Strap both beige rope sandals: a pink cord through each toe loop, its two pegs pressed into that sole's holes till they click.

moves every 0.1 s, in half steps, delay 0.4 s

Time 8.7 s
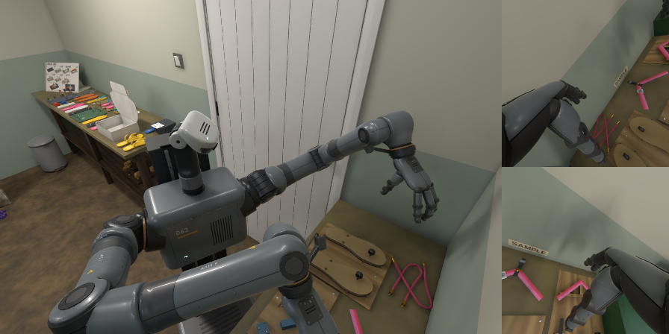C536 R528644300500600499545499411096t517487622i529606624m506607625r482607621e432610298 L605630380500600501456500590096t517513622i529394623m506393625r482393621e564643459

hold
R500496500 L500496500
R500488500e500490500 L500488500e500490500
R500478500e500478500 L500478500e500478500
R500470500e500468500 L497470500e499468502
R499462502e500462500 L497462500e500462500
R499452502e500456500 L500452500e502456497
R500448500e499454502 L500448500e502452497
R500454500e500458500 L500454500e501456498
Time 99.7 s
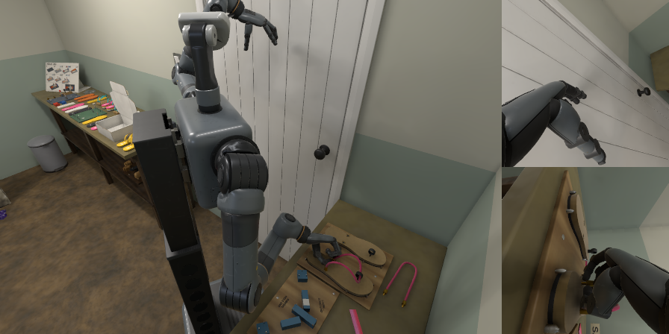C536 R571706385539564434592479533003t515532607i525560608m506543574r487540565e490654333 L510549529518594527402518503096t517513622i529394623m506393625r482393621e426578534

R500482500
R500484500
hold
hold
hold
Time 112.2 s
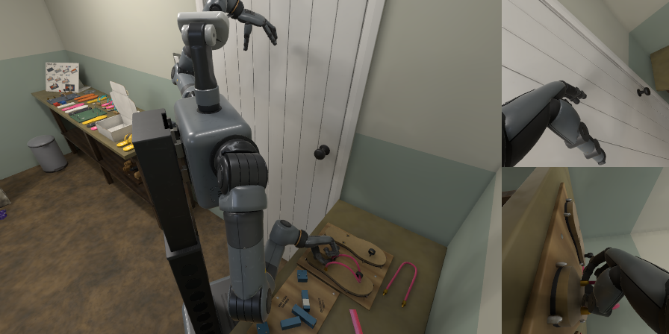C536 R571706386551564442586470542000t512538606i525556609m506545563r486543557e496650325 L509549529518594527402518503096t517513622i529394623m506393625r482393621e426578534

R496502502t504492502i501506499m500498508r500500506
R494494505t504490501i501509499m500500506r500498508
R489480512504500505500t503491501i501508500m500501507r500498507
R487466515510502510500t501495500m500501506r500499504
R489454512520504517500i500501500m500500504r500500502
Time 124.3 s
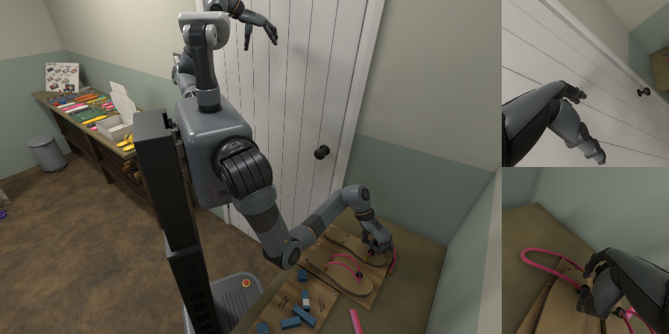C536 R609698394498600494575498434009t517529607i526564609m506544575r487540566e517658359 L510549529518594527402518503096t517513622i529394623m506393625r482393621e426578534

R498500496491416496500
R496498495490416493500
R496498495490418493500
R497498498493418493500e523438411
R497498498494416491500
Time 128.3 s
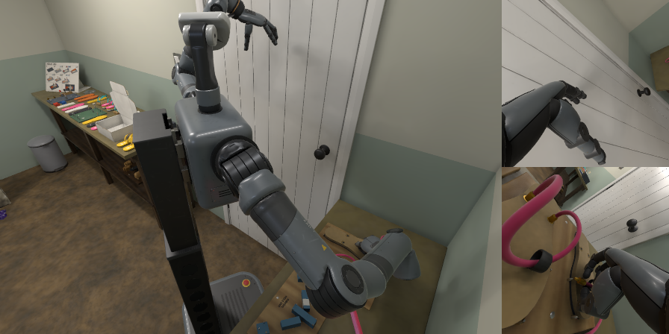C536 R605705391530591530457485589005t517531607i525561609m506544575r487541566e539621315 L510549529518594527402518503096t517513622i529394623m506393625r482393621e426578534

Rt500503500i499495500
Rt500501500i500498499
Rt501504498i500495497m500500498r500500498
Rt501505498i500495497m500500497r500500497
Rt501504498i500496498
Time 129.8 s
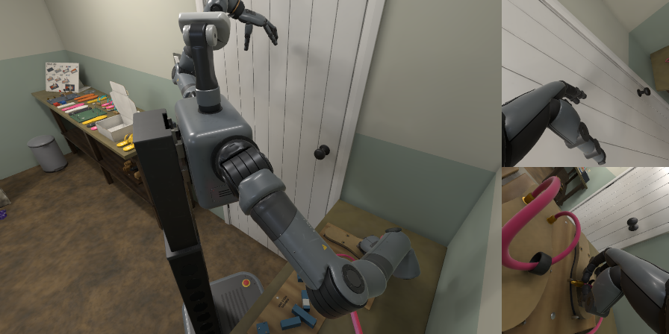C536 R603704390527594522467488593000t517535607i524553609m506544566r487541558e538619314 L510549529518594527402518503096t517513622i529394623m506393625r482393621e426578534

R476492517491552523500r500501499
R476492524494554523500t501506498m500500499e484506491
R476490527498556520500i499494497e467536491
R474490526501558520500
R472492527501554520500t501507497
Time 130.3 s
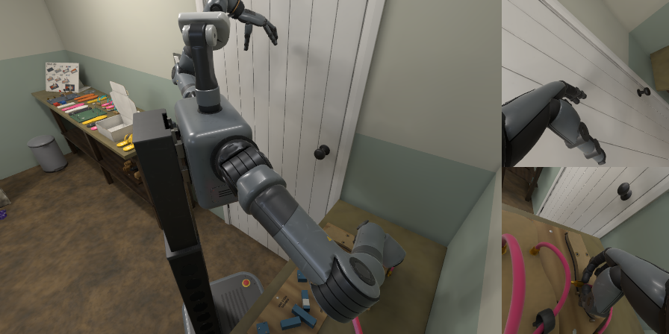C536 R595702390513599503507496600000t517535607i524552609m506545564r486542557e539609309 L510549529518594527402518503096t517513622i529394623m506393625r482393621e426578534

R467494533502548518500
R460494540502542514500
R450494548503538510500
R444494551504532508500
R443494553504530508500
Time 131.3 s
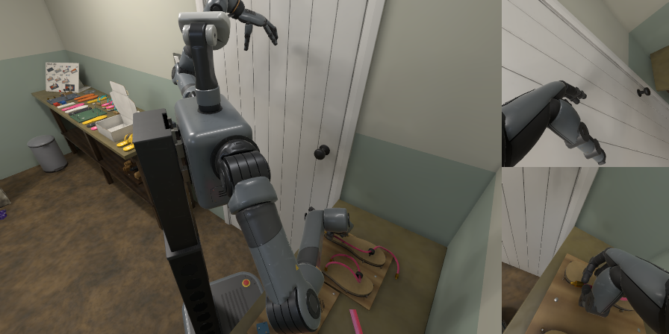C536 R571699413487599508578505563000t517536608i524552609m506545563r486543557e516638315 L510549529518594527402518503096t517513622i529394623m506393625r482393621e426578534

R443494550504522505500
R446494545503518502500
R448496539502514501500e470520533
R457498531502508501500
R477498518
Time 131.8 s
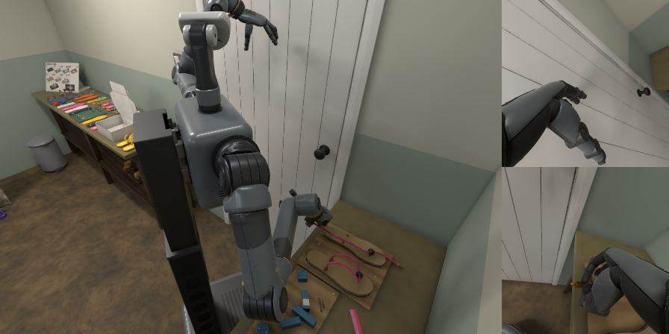C536 R556697427484597516591508541000t516536608i524552609m506545563r486543557e502651327 L510549529518594527402518503096t517513622i529394623m506393625r482393621e426578534

hold
Rt502504499i500496498
Rt502503499i500497498m500500502r500500501
Rm500500503r500499502
Ri500496498
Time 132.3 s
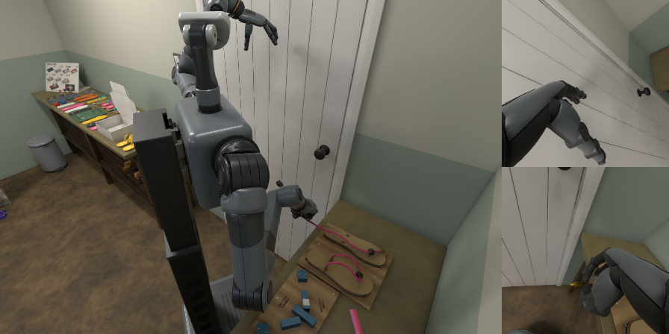C536 R547696434485597519593508535000t516536607i524552609m506545563r486543557e497654333 L510549529518594527402518503096t517513622i529394623m506393625r482393621e426578534

R508502496497500498500m500499502r500499502
R535506488490498493500
R562510478486496488500
R575514470486492488500m500500501r500500501
R578516465486490488500
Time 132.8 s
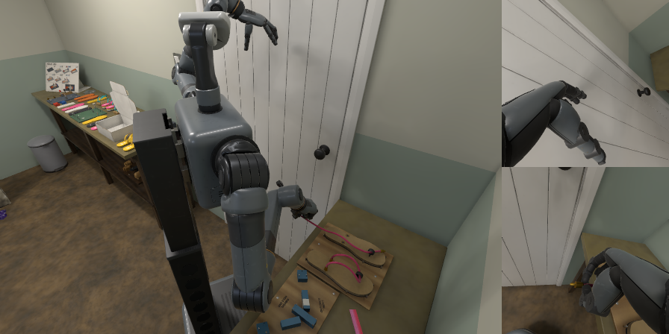C536 R548697434485597518593508535000t516536608i524552609m506545566r487542559e498654333 L510549529518594527402518503096t517513622i529394623m506393625r482393621e426578534

R578516462486488488500
R571516462488490486500t502504498
R563518466489492488500
R551520472491494491500m500500499r500500499e529486491
R537522479493498493500
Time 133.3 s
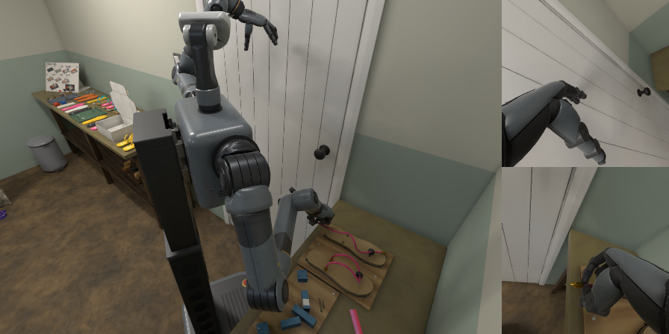C536 R570701424497600503591502542000t516536608i524552609m506544568r487541560e509652331 L510549529518594527402518503096t517513622i529394623m506393625r482393621e426578534

R525522486496500495500
R510514492r500500501
Rm500500501r500500501
hold
hold
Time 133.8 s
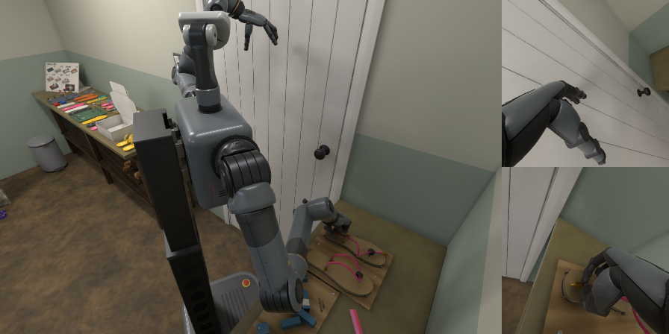C536 R581706418503600496589499545000t516536608i524552609m506544567r487541559e515649329 L510549529518594527402518503096t517513622i529394623m506393625r482393621e426578534

Rt502503499
Rt502501499i500500499m500500502r500499502
Rt501498499i500505499m500500505r500499505
Rt501496500i501509500m500500506r500499506
Rt501495500i501509500m500500505
Rt500497500i500505500m500500503
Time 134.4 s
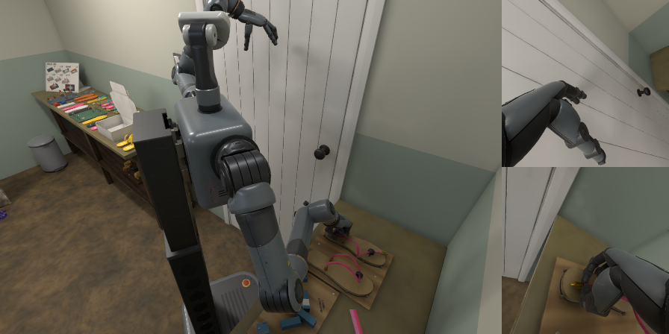C536 R581707417504600496589498545000t516536608i524552609m506544568r487541560e515649329 L510549529518594527402518503096t517513622i529394623m506393625r482393621e426578534

hold
hold
hold
R500502500
hold
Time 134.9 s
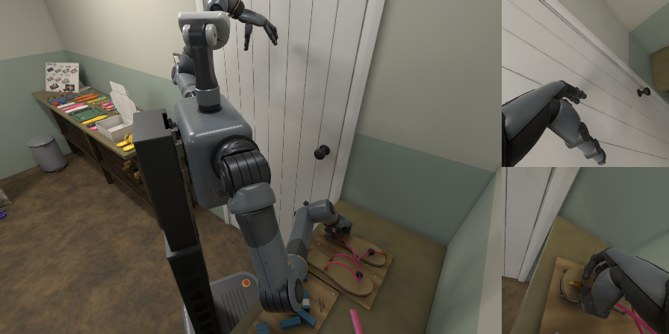C536 R581707417504600496589498545005t517532607i525561609m506544574r487540566e514649329 L510549529518594527402518503096t517513622i529394623m506393625r482393621e426578534

R500502500
R500502500
R500502500
hold
hold
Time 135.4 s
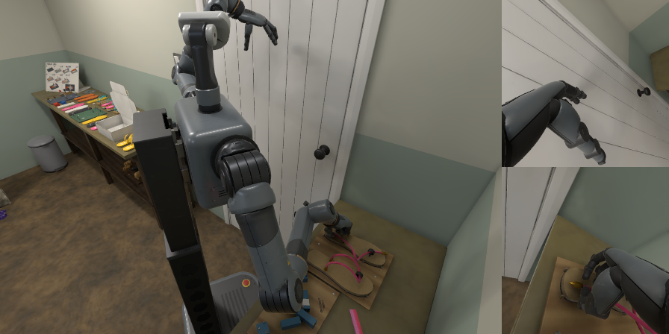C536 R581707418504600496589498545005t517531607i525561609m506544575r487540566e514649329 L510549529518594527402518503096t517513622i529394623m506393625r482393621e426578534

hold
hold
hold
R500500497
R498502496
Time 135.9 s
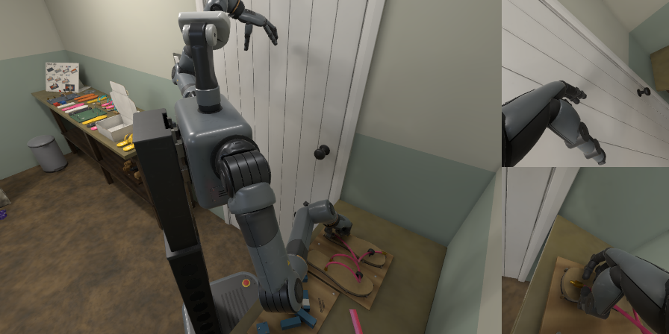C536 R581707418504600496589498545005t517531607i525561609m506544575r487540566e514649329 L510549529518594527402518503096t517513622i529394623m506393625r482393621e426578534

R496504495
R498506496
R498508499
R500508500
R500500500
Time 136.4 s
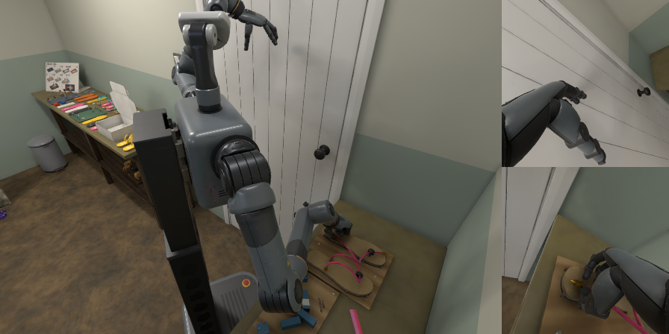C536 R581708417504600496589498545005t517531607i525561609m506544575r487540566e514649328 L510549529518594527402518503096t517513622i529394623m506393625r482393621e426578534

Rt501500501i500500501
hold
hold
hold
R500500500
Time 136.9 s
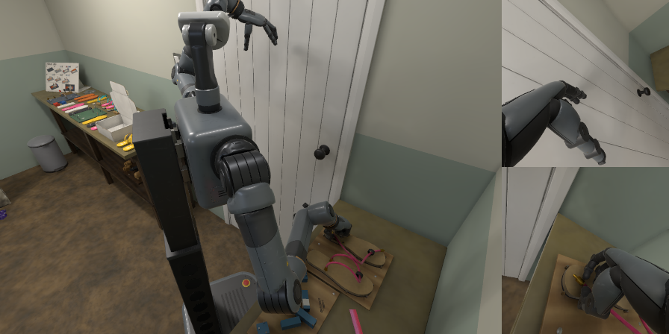C536 R581708417503600496589498545005t517532607i525561609m506544575r487540566e514649328 L510549529518594527402518503096t517513622i529394623m506393625r482393621e426578534

hold
hold
hold
Rt499500500
R498500499500504500500t500504500i500496500
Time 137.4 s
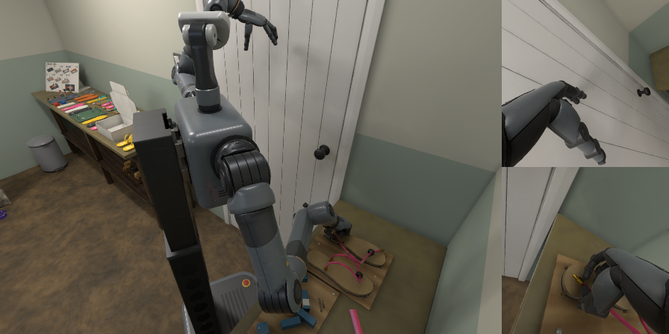C536 R581708417504600496589498545004t518532608i525561609m506544575r487540566e514649328 L510549529518594527402518503096t517513622i529394623m506393625r482393621e426578534

R498502496500518500500t500505500i500495500
R497502493498530499500i499495500
R498502496498530499500t500503500i500495500
R500504497500522500500t500503500i500495500
R500504497500510500500i500499500
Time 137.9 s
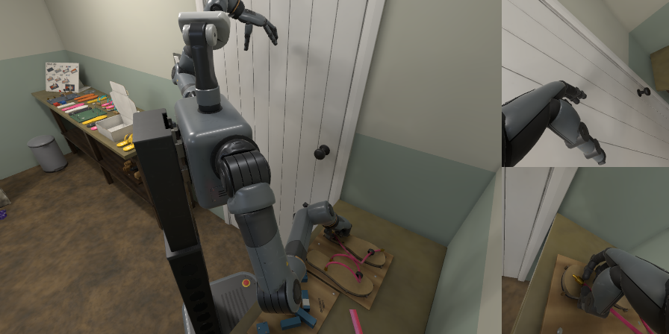C536 R580708416503600496593498537000t518535607i525557609m506544575r487540566e512650330 L510549529518594527402518503096t517513622i529394623m506393625r482393621e426578534

Rt500500499i500498499
Rt500503498i499495497m500500499r500500499
Rt500505497i499493496m500500497r500500497
R500502500t501506497i500493496
Rm500500497r500500497
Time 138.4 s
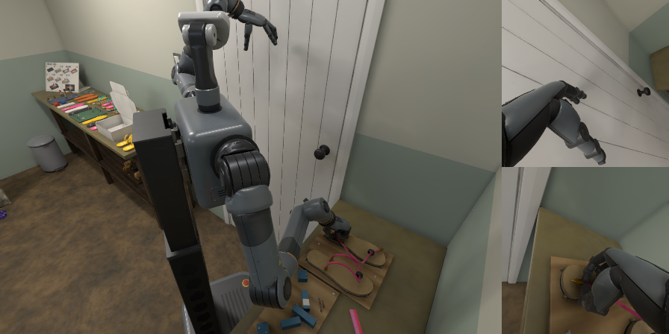C536 R580708416503600496597498524000t518536608i525555610m506544575r487540566e508653334 L510549529518594527402518503096t517513622i529394623m506393625r482393621e426578534

Rm500500497r500500497
Rm500500497
R501496498497500500500m500500497r500500497
R506484495493498500500m500500497r500500497
R511472491488494496500t500505498i499495497m500500497
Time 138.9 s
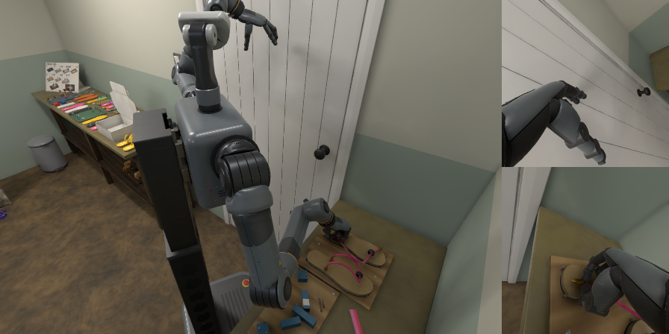C536 R580709416503600496597498524000t518536607i525554609m506544571r487540563e509653334 L510549529518594527402518503096t517513622i529394623m506393625r482393621e426578534

R515472486476490493500t500503499i500496498m500500497r500501498
R516478484465488488500
R519482484455486483500m500501500r500501500
R517486483451484480500t500503499i500496498m500500501r500501501
R517490480453486477500
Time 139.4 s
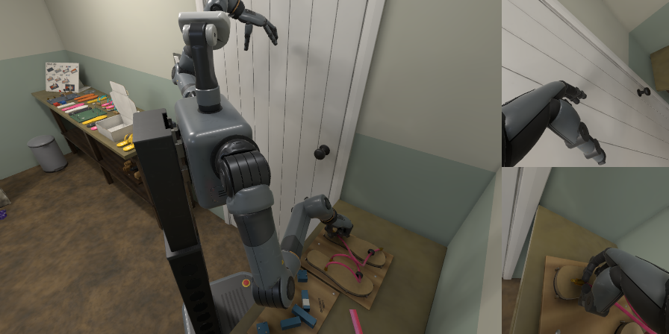C536 R582704413506599485596498529000t518536607i525554609m506544566r487541559e512652334 L510549529518594527402518503096t517513622i529394623m506393625r482393621e426578534

R518494478457488475500m500500501r500500501e531492507
R519500477464492475500m500500501
R519502477476496478500
R511502488488498489500r500500501
hold
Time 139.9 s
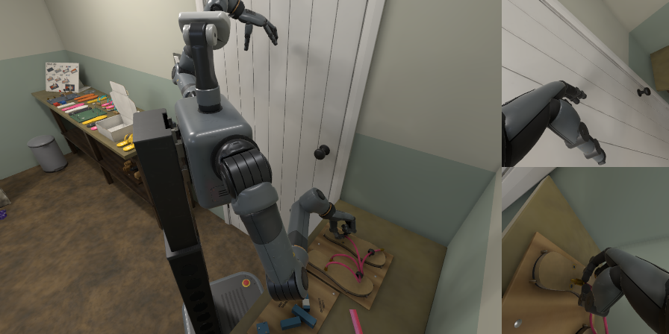C536 R588700407529580448591494542000t517536607i525554609m506544566r487542559e521651337 L510549529518594527402518503096t517513622i529394623m506393625r482393621e426578534

hold
hold
R502506497498500496500
R506510495493500493500
R508512496493500493500
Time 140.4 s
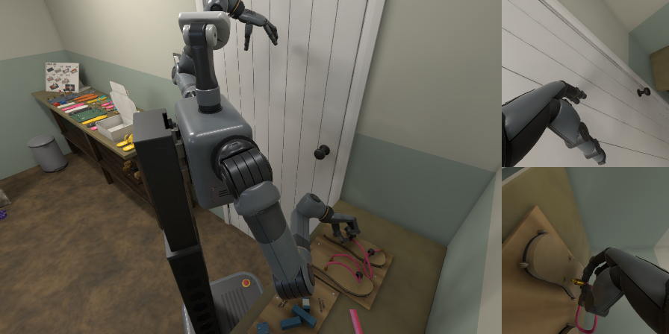C536 R591700403538570439589491544000t517536607i525554609m506544567r487542560e523650338 L510549529518594527402518503096t517513622i529394623m506393625r482393621e426578534

R507510497494500491500
R504506498
hold
hold
R497504500
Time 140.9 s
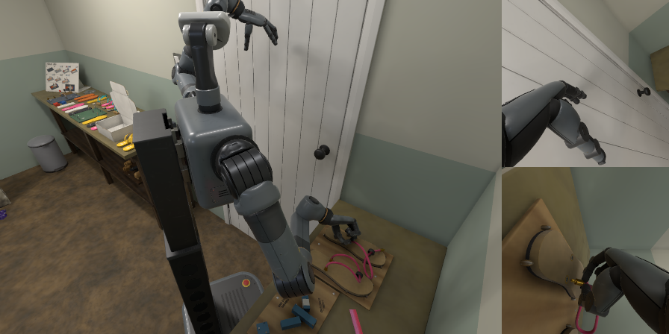C536 R593702402542565436588487545000t517536607i525554609m506544567r487542560e524651339 L510549529518594527402518503096t517513622i529394623m506393625r482393621e426578534

R496506502
R496506502
R496504502
R496504502
R496504502
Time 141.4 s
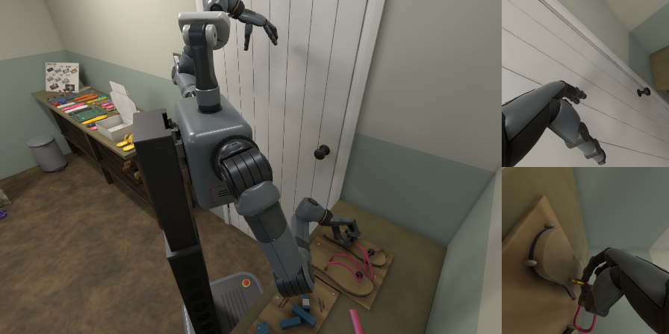C536 R593702402542564436588487545000t517536607i525554609m506544567r487542560e523651340 L510549529518594527402518503096t517513622i529394623m506393625r482393621e426578534

hold
hold
hold
hold
hold
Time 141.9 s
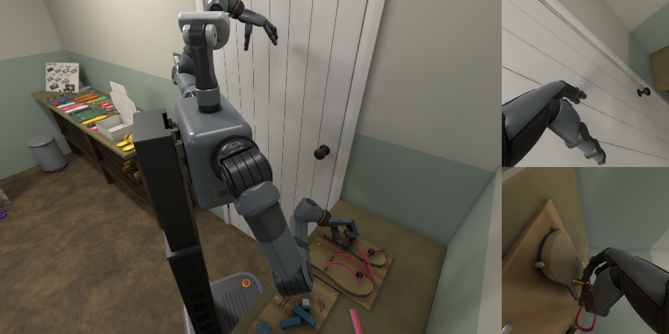C536 R592703403542564436588487545000t517536607i525554609m506544567r487542560e523651340 L510549529518594527402518503096t517513622i529394623m506393625r482393621e426578534

hold
Rr500500499
hold
hold
hold
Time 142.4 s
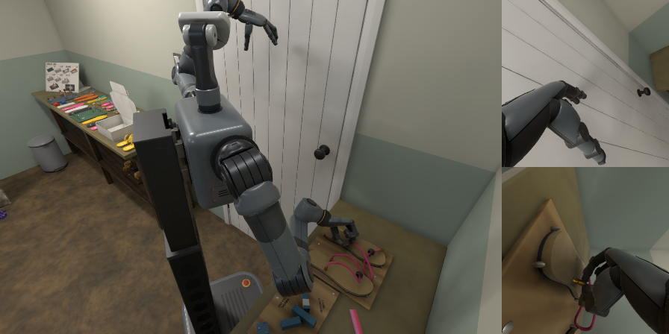C536 R592703403542564436588487545000t517536608i525554609m506544567r487542560e523651340 L510549529518594527402518503096t517513622i529394623m506393625r482393621e426578534

hold
Rr500500501
hold
hold
hold
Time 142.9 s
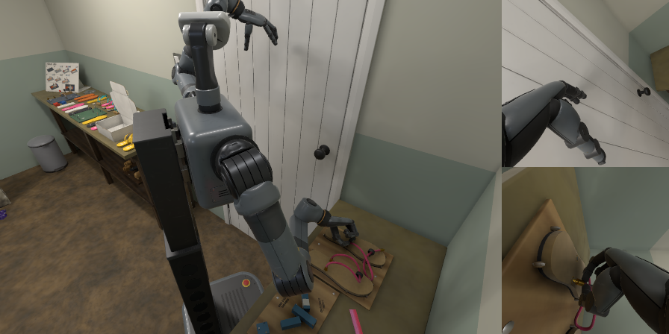C536 R592703403542564436588487545000t517536608i525554609m506544567r487542560e523651340 L510549529518594527402518503096t517513622i529394623m506393625r482393621e426578534

hold
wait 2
R497500500501498498500
R493498503501494496500
R492498504503492492500
R489500505506490492500i500496498r500500499
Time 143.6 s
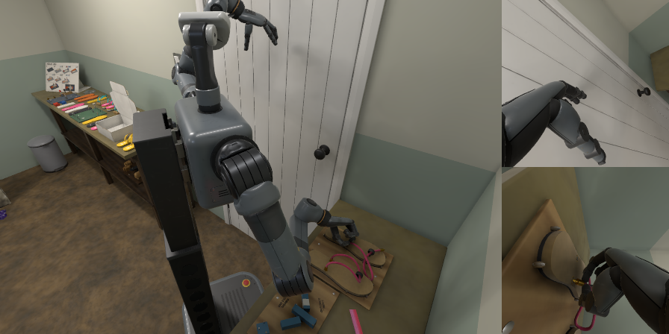C536 R592703403542564436588487545000t517536608i525554609m506544567r487542560e523651340 L510549529518594527402518503096t517513622i529394623m506393625r482393621e426578534

R488500506506488495500t502504498i500495497m500500499
R489498505506490495500t502505498m500500498r500501498
R489498505506490495500i499494497r500501498
R488500506506488495500t502506497m500501498
R487502508506488495500r500500498
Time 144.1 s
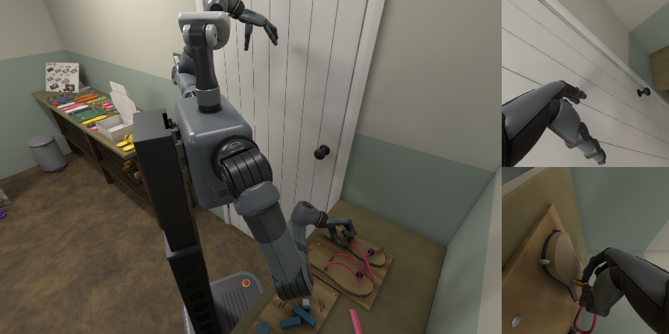C536 R590703404550564442584480551000t516536608i525554609m506544567r487542560e522650336 L510549529518594527402518503096t517513622i529394623m506393625r482393621e426578534

R487502505506488495500t503506497i499493496m500501498
R490502503508490496500
hold
R497506500t504504499i500496498m500499501r500500501
Rm500499503r500500502
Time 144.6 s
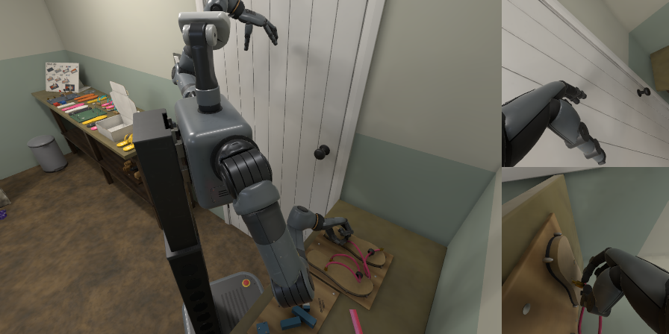C536 R588702405560564451577472558000t514537607i525554610m506545564r486543557e522648332 L510549529518594527402518503096t517513622i529394623m506393625r482393621e426578534

Rr500499503
Ri500496498m500500503
hold
hold
hold
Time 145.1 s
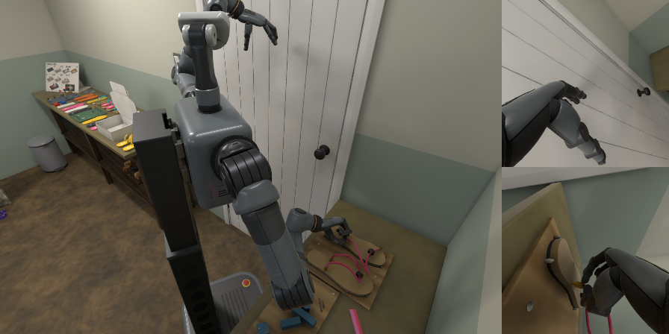C536 R588702406561564454575470559000t514537607i524553609m506544566r487542558e521648331 L510549529518594527402518503096t517513622i529394623m506393625r482393621e426578534

hold
R499504502
R498504503
R498504506
R500504507t503503499i500497499
